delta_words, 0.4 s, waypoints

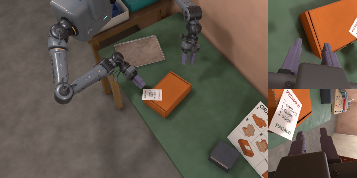R -49 1462 937, 68 40 -62, 34 -91 -22, 30. L 218 1439 1070, -14 85 -50, -91 -31 -27, 40. Base. Camera 1618, -6 85 53, 100 7 0

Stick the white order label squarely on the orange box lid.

R left 6 down 10 away 3 ccw 7 tipright 1 open 10 L left 27 down 15 near 20 close 40 B500500500
